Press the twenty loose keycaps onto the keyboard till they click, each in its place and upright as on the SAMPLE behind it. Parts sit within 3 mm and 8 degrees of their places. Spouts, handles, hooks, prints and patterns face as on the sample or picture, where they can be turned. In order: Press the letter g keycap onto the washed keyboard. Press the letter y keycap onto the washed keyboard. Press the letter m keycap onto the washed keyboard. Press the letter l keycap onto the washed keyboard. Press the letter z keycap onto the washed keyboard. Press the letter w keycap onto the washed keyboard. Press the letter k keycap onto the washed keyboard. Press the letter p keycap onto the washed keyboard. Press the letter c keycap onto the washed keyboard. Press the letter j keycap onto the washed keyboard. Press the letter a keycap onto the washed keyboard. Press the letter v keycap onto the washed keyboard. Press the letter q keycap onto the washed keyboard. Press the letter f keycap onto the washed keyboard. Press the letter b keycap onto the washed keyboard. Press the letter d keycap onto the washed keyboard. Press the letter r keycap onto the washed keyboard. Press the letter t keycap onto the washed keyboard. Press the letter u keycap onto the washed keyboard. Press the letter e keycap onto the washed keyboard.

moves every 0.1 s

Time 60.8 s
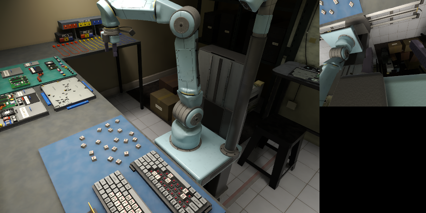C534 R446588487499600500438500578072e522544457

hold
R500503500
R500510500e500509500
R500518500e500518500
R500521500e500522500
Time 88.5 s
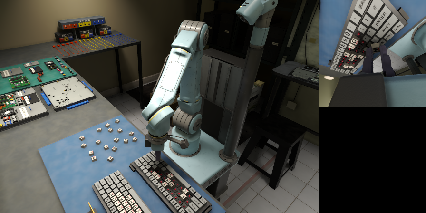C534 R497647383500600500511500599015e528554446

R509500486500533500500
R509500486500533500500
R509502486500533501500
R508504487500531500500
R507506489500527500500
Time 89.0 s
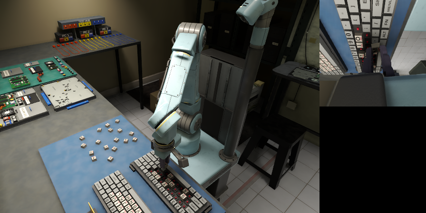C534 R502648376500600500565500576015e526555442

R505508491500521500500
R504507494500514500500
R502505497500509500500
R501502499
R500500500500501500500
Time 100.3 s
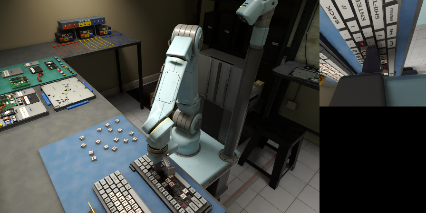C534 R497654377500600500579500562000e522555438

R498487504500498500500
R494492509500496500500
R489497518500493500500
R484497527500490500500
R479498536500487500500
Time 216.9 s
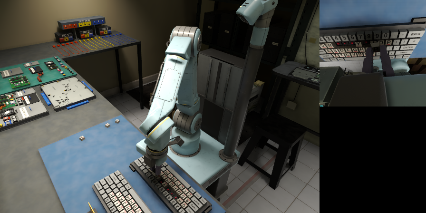C534 R498647366500600500428500569015e520556434

R530507466500511500500
R524508474500508500500
R516507482499505500500
R509505490499503500500
R503502496
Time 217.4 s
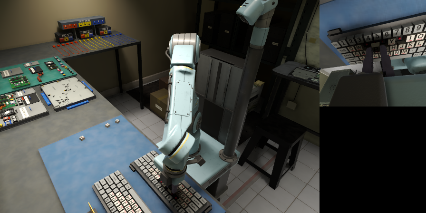C534 R509651354499600500438500578015e519559424

hold
hold
hold
R500504500
R501508500
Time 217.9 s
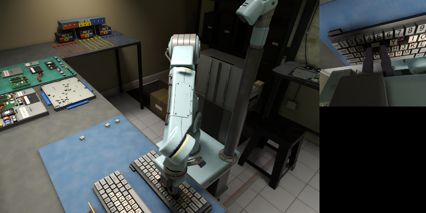C534 R510652353500600500438500578015e519559423

R500508500
R500505500
R500503500
R500502500500500500505
hold
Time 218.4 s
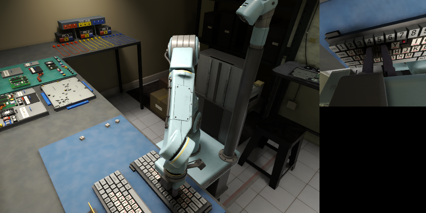C534 R510654353500600500438500578019e518560422

hold
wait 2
R501499500
R501498499
R500497500
R499497501500500500480
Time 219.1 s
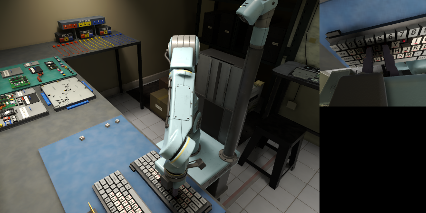C534 R510654353500600500438500578020e519560422

R497498503
R496500505
R497502504
R499505501
R500510500
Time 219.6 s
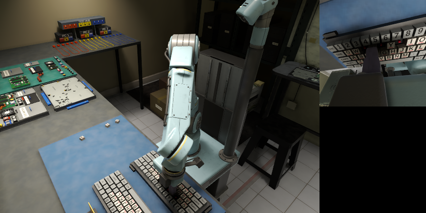C534 R509654355500600500438500578000e518559423

R500512500
R500512500
hold
hold
R500500501
R499489501501500499518
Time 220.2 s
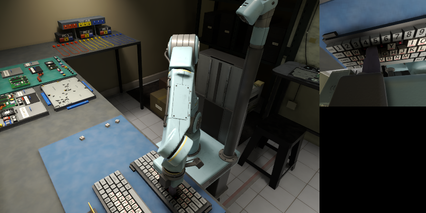C534 R508654355500600500438500578000e518559423

R497486505
R493491510500499500500
R486497518500498500500
R479498527500497500500
R473499536500497500500
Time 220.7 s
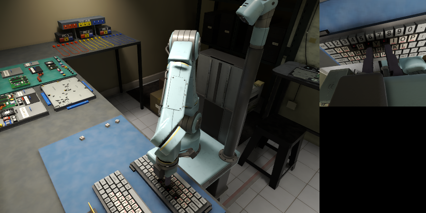C534 R504650361500600500436500577024e520557430

R468499541500496500500
R467499544500496500500
R466500544500496500500
R467500543500496500500
R467500543501496500500
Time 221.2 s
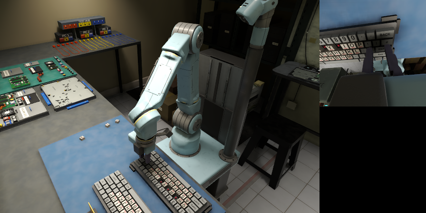C534 R485650386500600499430501572024e523555443

R467500544501495501500
R466501544500495501500
R466500544500496500500
R466500544500496500500
R466500544500495500500
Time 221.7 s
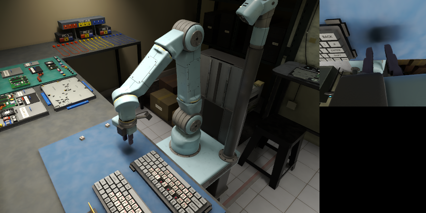C534 R466650410500600499425501566024e523554448

R467500543501495500500
R466502543501496500500
R466503543500496500500
R466506543500496500500
R468509541500496501500
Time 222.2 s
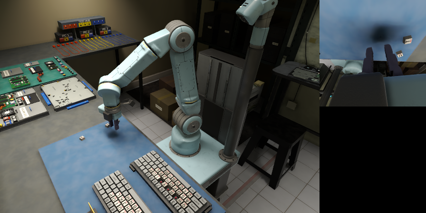C534 R448652434501600500420501559024e514555449

R473511535500496501500
R480510527
R486507518500498500500
R491505511
R496502505
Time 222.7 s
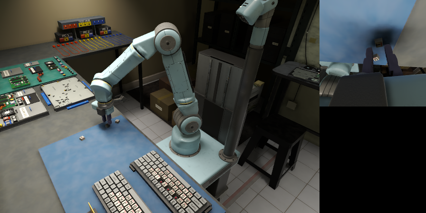C534 R438656447500600500417501555024e504558449

hold
hold
hold
R500505499
R500510499
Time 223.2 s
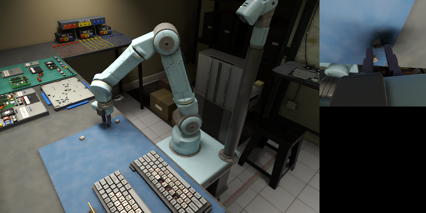C534 R438658448500600500417500555024e504558449

R500510499
R500507500
hold
R500501500500500500488
hold
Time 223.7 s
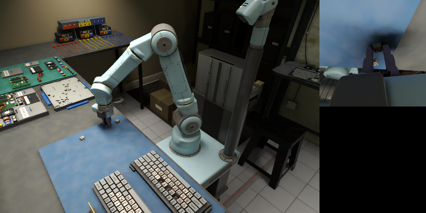C534 R438660448500600500417500556020e502558448

R500501500
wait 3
R500500500
R500497500
R501492499
R503484496500502500500
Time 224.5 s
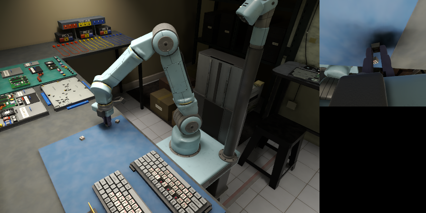C534 R438658447500600500417500556015e503558448

R507479491500506500500
R513478482500511500500
R520480474500516500500
R526486465501521500500
R530492460501524500500
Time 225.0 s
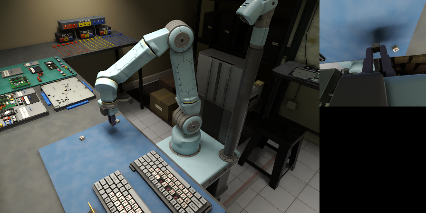C534 R448648434500600500436499577015e515555449

R531497457500526500500
R531499458500526500500
R531500458500526499500
R532500457500526499500
R532500457500526500500
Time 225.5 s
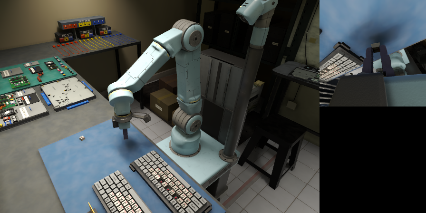C534 R465647410500600500479500598015e523554449

R531500457500526500500
R531500457500526500500
R531501457500526500500
R532500457499527500500
R531500457499527500500
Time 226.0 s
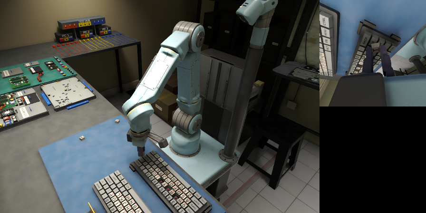C534 R483647387500600500528500596015e524554444

R531500458500526500500
R531501457500526500500
R531502457500526500500
R529503459500525500500
R524506466499521500500
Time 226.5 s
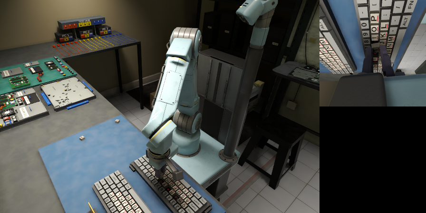C534 R499648364500600501569500573015e521556433

R520509473499516500500
R513508482499511500500
R507505489500507500500
R503502495
hold
